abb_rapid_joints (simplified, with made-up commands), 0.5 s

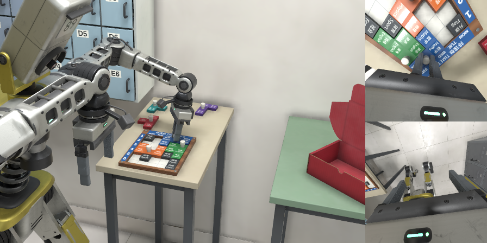R joints 130 48 -94 121 -53 98 -105, 303 -158 1110, 0 0 -100, 0 -100 0, 110. L joints 89 97 -106 99 93 -82 33, 280 507 836, -15 -9 -99, -52 85 0, 16. Torso joints 377. Base. Camera 747 -1018 1709, -25 86 -45, 96 29 2
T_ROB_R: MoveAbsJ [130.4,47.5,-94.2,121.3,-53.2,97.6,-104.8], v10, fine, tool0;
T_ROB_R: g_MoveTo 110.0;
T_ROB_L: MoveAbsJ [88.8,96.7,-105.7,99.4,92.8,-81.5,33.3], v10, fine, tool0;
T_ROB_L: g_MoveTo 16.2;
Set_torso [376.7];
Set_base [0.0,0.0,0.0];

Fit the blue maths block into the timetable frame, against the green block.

T_ROB_L: MoveAbsJ [88.4,96.4,-106.0,99.0,92.9,-80.8,33.1], v10, fine, tool0;
T_ROB_L: g_MoveTo 26.2;
